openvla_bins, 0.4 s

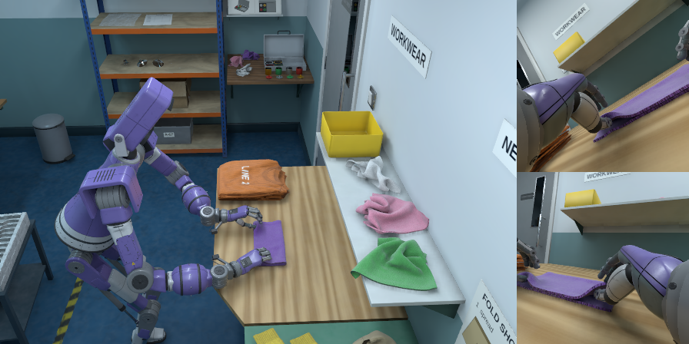R 15 344 1861, 49 10 87, 73 -58 -35, 23, tips 15 27 124, 22 67 126, 4 64 125, -13 66 122. L -6 231 2023, 78 49 38, -62 67 41, 25, tips 15 -27 124, 21 -66 125, 4 -68 125, -13 -66 122. Base. Camera 2141, 1 -83 -56

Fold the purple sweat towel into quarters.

128 126 126 128 128 128 81 128 130 128 128 127 128 128 130 128 129 129 128 128 123 125 128 128 128 83 128 126 128 128 130 128 128 129 128 128 127 128 128 128 128
